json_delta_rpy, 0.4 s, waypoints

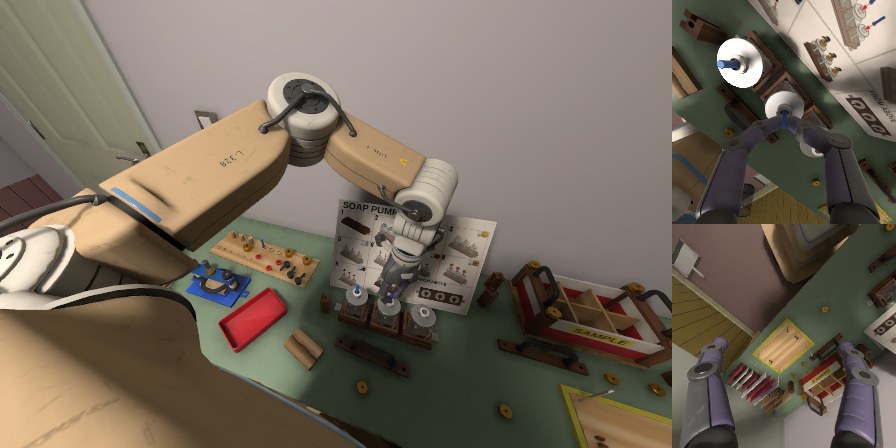R 283 -316 355, 0 0 -100, 50 87 0, 126, tips 0 -74 146, 0 74 147. L 394 116 135, -2 1 -100, 94 -35 -2, 2, tips 0 10 145, 0 -9 146. Base. Head 38 42. Camera 90 49 622, 59 45 -67, 61 -79 0

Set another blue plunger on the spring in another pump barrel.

{"right": {"position": {"x": -0.3, "y": -0.2, "z": 0.1}, "thumb": {"thumb_x": 0.0, "thumb_y": 0.1, "thumb_z": 0.0}, "index": {"index_x": 0.0, "index_y": -0.1, "index_z": 0.0}}, "left": {"position": {"x": 0.0, "y": -0.1, "z": 0.0}, "rotation": {"roll": 0.0, "pitch": -0.1, "yaw": 0.0}, "grip": 0.08, "thumb": {"thumb_x": 0.0, "thumb_y": 4.4, "thumb_z": 0.1}, "index": {"index_x": 0.0, "index_y": -3.5, "index_z": 0.0}}}
